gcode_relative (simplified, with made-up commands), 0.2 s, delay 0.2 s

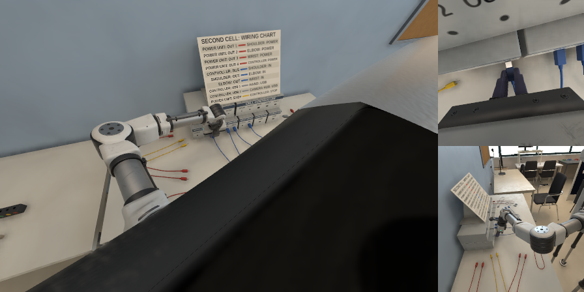R 698 -356 40, 33 -12 -94, -34 -94 0, 14. Base. Head -37 51. Camera 230 -46 635, 50 -38 -78, -60 -80 0

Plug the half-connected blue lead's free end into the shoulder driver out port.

G91 G1 X4.6 Y-1.5 Z0.3 A0.0 B0.0 C0.0 S0.0
